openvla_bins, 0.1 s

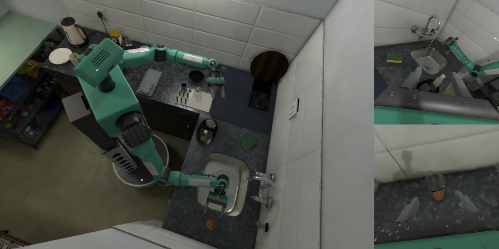R 159 535 1160, -24 95 18, -96 -26 8, 86. L 203 -187 1256, 16 98 -7, -90 11 -42, 69. Base. Camera 2223, 4 -42 -91

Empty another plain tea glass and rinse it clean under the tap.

126 137 131 128 128 128 189 128 128 128 128 128 128 160 128 128 128
